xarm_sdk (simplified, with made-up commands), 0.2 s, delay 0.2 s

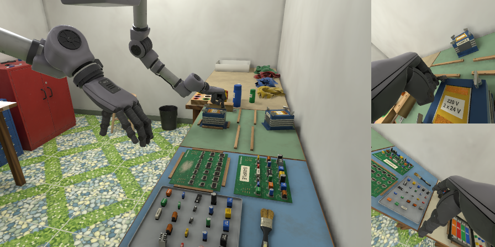R 219 -351 1068, 0 0 -100, 100 0 0, 96, tips 15 -12 123, 26 105 124, 5 106 125, -16 106 122, -40 102 103. L 346 459 872, 30 18 -94, -71 -61 -34, 0, tips 21 -43 80, 20 -42 123, 5 -44 75, -11 -40 66, -27 -37 60. Base. Camera 499 -809 1316, -25 88 -40, 96 27 -2
right.set_servo_cartesian([218.7, -350.9, 1068.0, -179.9, 0.2, 89.8])
right.set_gripper_position(850)
right.move_thumb(15.0, -12.1, 123.1)
right.move_index(25.9, 105.4, 124.4)
right.move_middle(5.0, 106.3, 125.3)
right.move_ring(-16.1, 106.2, 121.7)
right.move_little(-39.7, 102.0, 103.2)
left.set_servo_cartesian([346.0, 459.0, 871.6, -159.9, -3.2, -50.6])
left.set_gripper_position(0)
left.move_thumb(21.1, -43.4, 80.4)
left.move_index(20.0, -42.1, 122.6)
left.move_middle(5.0, -43.7, 74.6)
left.move_ring(-11.3, -40.2, 66.4)
left.move_little(-27.0, -37.3, 59.6)
base.move(0.0, 0.0, 0.0)

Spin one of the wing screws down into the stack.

right.set_servo_cartesian([219.0, -350.6, 1068.0, -179.9, 0.2, 89.8])
right.move_thumb(15.0, -12.0, 123.1)
left.set_servo_cartesian([367.3, 451.8, 872.3, -159.8, -3.1, -50.5])
left.move_thumb(21.1, -43.7, 79.9)
left.move_index(19.9, -45.6, 123.8)
left.move_middle(5.0, -43.7, 74.5)
left.move_ring(-11.1, -39.5, 66.8)
left.move_little(-26.9, -37.4, 60.0)
base.move(0.1, 0.0, 0.0)
